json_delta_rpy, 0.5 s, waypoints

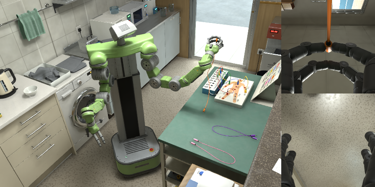R 396 -342 818, -2 3 -100, 87 48 0, 126, tips 18 -74 147, 18 74 147, -18 74 147, -18 -74 147. L 252 665 1340, -63 68 38, -73 -68 0, 6, tips 19 11 131, 18 -11 130, -18 -5 132, -18 6 132. Base. Camera 1775 -271 2111, -80 17 -57, 27 96 -9

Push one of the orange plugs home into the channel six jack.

{"right": {"position": {"x": 0.3, "y": 0.0, "z": -0.1}, "thumb": {"thumb_x": 0.0, "thumb_y": 0.1, "thumb_z": 0.0}, "index": {"index_x": 0.0, "index_y": -0.1, "index_z": 0.0}, "middle": {"middle_x": 0.0, "middle_y": -0.1, "middle_z": 0.0}, "ring": {"ring_x": 0.0, "ring_y": 0.1, "ring_z": 0.0}}, "left": {"position": {"x": -3.1, "y": 21.8, "z": -1.8}, "rotation": {"roll": 3.5, "pitch": -12.1, "yaw": -8.8}, "grip": 0.00, "thumb": {"thumb_x": 0.0, "thumb_y": -4.2, "thumb_z": -2.2}, "index": {"index_x": 2.0, "index_y": 7.9, "index_z": -4.0}, "middle": {"middle_x": 0.0, "middle_y": 10.3, "middle_z": -6.3}, "ring": {"ring_x": 0.0, "ring_y": -10.3, "ring_z": -5.3}}, "base": {"forward": -0.1, "left": 0.0, "turn_left": 0.0}}
